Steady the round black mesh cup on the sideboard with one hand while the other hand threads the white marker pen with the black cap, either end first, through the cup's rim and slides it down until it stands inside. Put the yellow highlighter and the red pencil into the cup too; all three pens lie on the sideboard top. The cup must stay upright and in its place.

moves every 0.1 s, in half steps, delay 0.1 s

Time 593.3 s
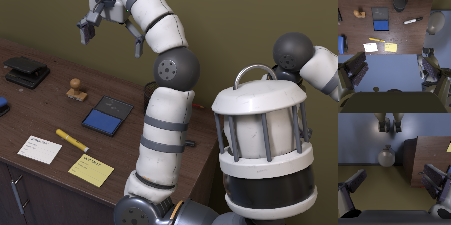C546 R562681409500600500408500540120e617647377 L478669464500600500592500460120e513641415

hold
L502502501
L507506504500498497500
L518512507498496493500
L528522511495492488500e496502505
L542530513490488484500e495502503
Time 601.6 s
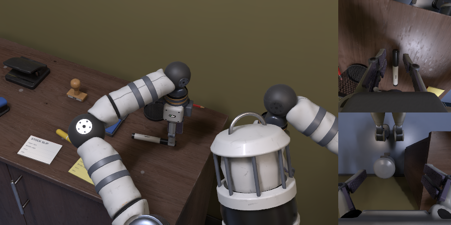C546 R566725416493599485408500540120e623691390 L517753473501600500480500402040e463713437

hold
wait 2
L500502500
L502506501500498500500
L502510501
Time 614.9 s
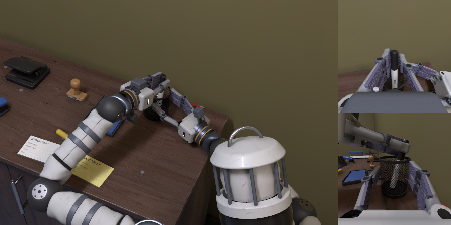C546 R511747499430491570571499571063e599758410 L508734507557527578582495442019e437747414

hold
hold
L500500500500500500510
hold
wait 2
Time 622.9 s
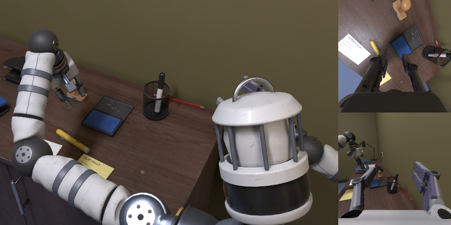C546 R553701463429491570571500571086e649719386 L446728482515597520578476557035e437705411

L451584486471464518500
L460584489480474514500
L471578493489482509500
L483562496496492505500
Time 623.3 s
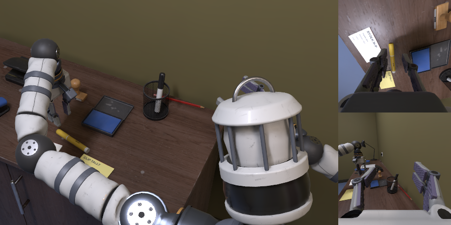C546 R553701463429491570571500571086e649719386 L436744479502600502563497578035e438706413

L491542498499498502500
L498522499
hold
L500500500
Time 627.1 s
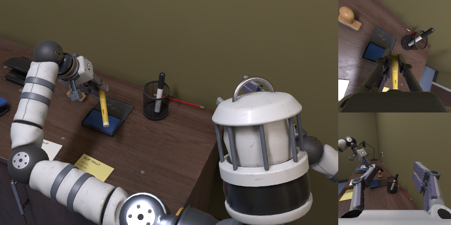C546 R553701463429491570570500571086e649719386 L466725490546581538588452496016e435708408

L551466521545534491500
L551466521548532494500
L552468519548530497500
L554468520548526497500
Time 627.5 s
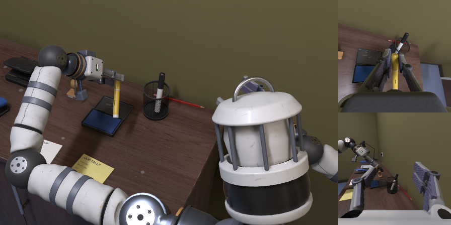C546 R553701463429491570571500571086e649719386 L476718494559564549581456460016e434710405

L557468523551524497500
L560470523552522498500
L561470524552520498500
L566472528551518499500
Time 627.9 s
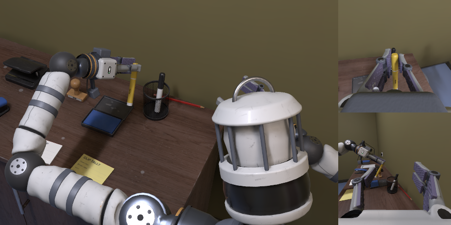C546 R553701463429491570571500571086e649719386 L489711499569544557570475434016e433711405

L567478529550514501500
L563486528544512501500
L553496525537508500500
L538506520526504501500
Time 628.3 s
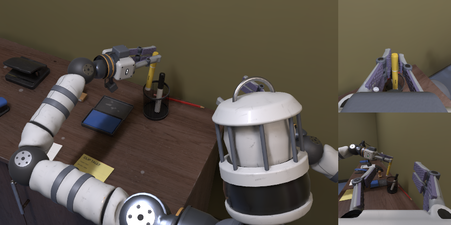C546 R553701463429491570571500571086e649719386 L502707504576525561563499422016e435710408

L525512517516500500500
L512510511
hold
hold
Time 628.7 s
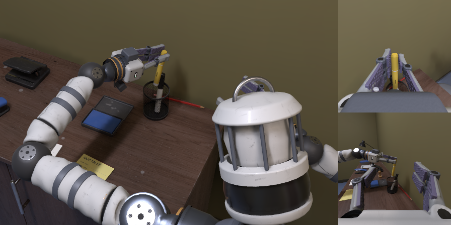C546 R553701463429491570571500571086e649719386 L507708507576519562562507422016e436709410

L500500500
L500502500
L497516497
L493536496
L490552496
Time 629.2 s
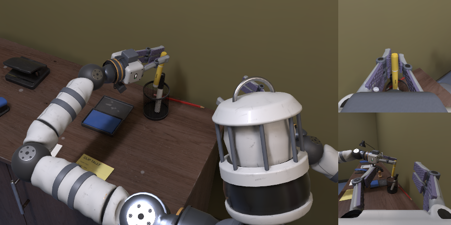C546 R553701463429491570571500571086e649719386 L506711507576519562562507422016e436709410

L490560496499502502500
L487562497
L486562495
L487554497
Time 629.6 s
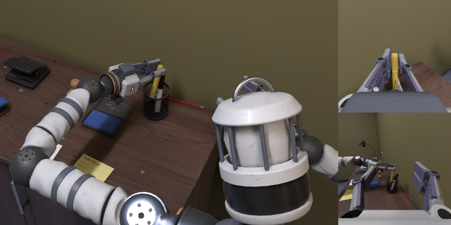C546 R553701463429491570571500571086e649719386 L504723506576519562562507422016e435711408

L491542498
L494532498
L496526499
L496520499
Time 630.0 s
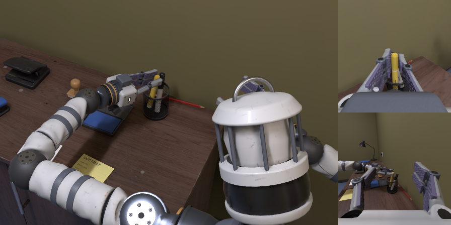C546 R553701463429491570571500571086e649719386 L502731505576519562562507422016e434712407

L496518499
hold
hold
hold
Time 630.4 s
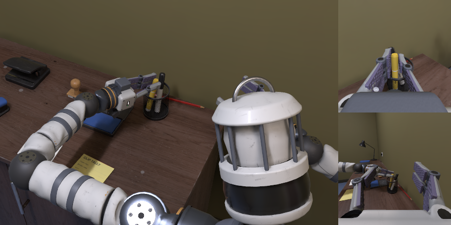C546 R553701463429491570571500571086e649719386 L502734505576520562562507422016e434713407

L500500500500500500510
hold
hold
hold
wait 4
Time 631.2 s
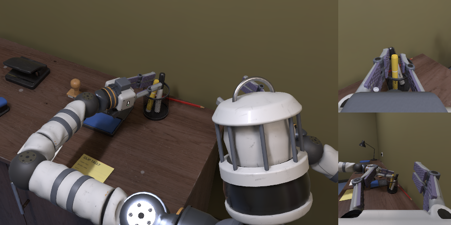C546 R553701463429491570571500571086e649719386 L502734505576520562562507422026e434713407

hold
hold
L492488488
L488472474497500500500e485500471
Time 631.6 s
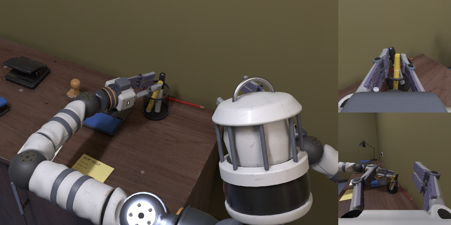C546 R553701463429491570571500571086e649719386 L502734505576520562562507422026e434713407

L498456463484496497500e484492467
R500500500 L517450462467492495500
L533456468453486493500
L541466477446482492500
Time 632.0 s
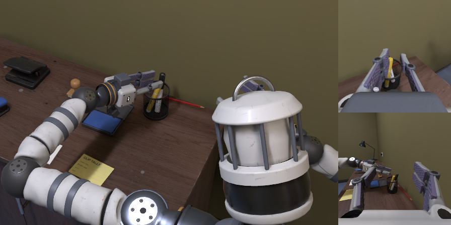C546 R553701463429491570570500571086e649719386 L502725498574528561565494424026e432711401

L542476486441478491500
L536484492440474493500
L534490495440468493500
L531494498443464493500
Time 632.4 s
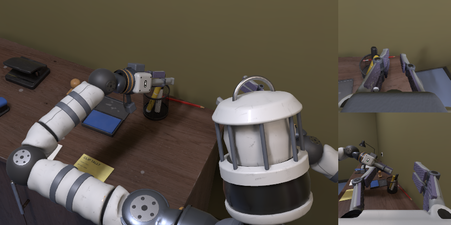C546 R553701463429491570571500571086e649719386 L510721495566549557575462446026e434708407

L531498501444462494500
L530500499446462495500
L528504501447458497500e545486564
L527506502449456498500e552488562
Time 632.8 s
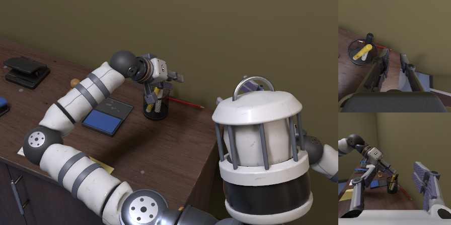C546 R553701463429491570571500571086e649719386 L517720495553568550583445486026e441705418

L526510504452454500500
L526510504455452503500
L524516505458448503500
L525520508459446504500
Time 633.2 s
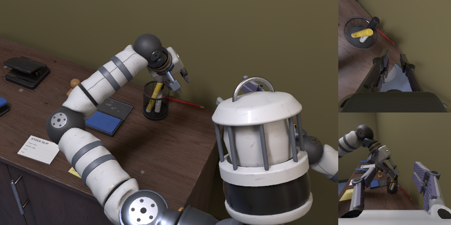C546 R553701463429491570571500571086e649719386 L522722495538584539580449533026e452701430

L525524511462446507500
L525530514465444509500
L524540521468444512500e578494539
L524552527473444513500
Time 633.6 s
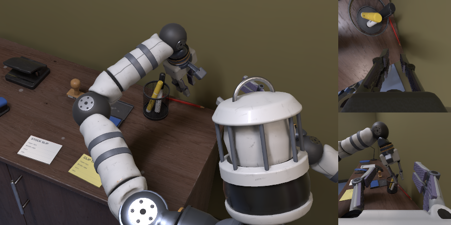C546 R553701463429491570571500571086e649719386 L527728498520595526560468573026e467697439

L522570533478452513500
L517584539485464511500
L513584540493480505500
L510582538
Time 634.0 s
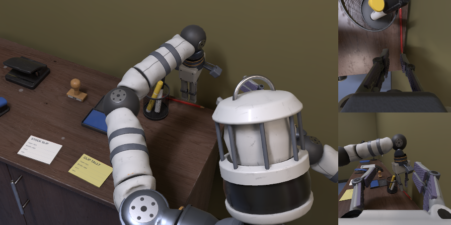C546 R553701463429491570571500571086e649719385 L531743505506599514536485592026e483698446

L508566528e520534507
L507546519e512528505
L504526511
hold
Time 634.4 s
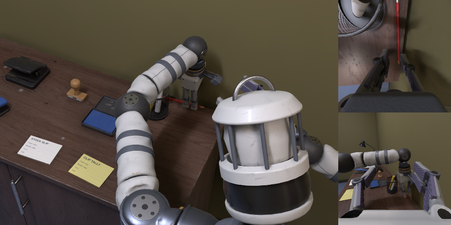C546 R553701463429491570571500571086e649719386 L533755510505599514535485593026e490704448

R500496500500500500500
R500500500
hold
L502504501
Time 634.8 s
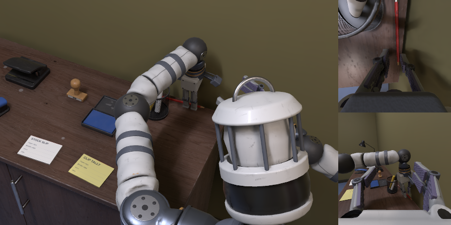C546 R553701463429491570571500571086e649719386 L533755510506599515535484592026e490705448

L503506503
L505508504
L505508504500498500500
L503508503
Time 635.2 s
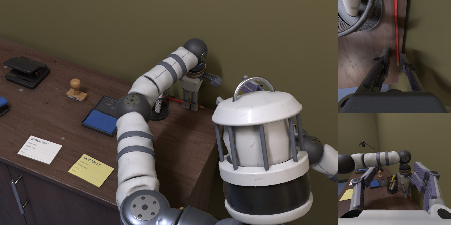C546 R553701463429491570571500571086e649719386 L534756511506599515535484592026e490705448

L502508501
L500508500
L500506500
L499506502
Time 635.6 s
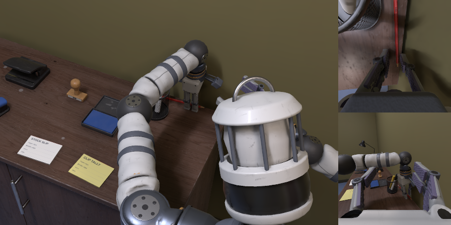C546 R553701463429491570571500571086e649719386 L534758511505599515534484593026e491706448

L499506502
L502508501
L502508501
L502508501
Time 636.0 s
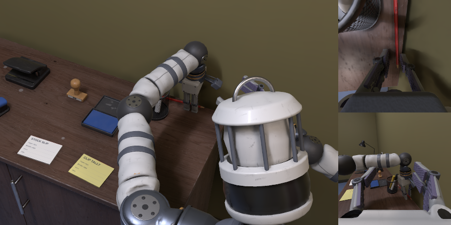C546 R553701463429491570571500571086e649719386 L534759511505599515534484593026e491706448

L500506500
L500500500
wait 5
L500502500500500500489
L500504500
L500506500
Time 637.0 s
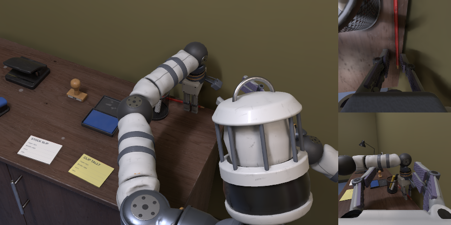C546 R553701463429491570571500571086e649719386 L534760511505599515534484593026e491707448

L502508501
L500508503500500500477
hold
hold
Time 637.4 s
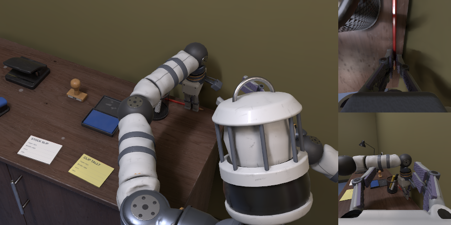C546 R553701463429491570571500571086e649719386 L534761511505599514534485593007e492707448

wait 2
L499486502501504498500
L497466500501508498500
L494438498500512500500
L491422495499514502500
